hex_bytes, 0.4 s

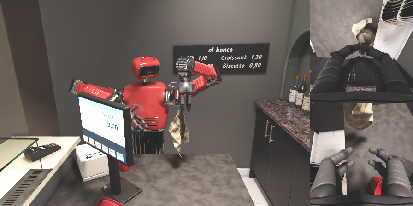R -82 545 1200, 69 71 -12, -17 0 -99, 36, tips 18 -26 147, 18 26 146, -18 26 146, -18 -26 146. L 151 405 1162, 1 100 0, -1 0 100, 0, tips 18 5 147, 18 -10 147, -18 -5 148, -18 6 148. Camera 755, -1 30 95, 100 3 0

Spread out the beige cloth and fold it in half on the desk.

8037FA7F581080E810B658008008008008008008008008008008008007F98087FB800800800FED800800800800800800800800800800800800
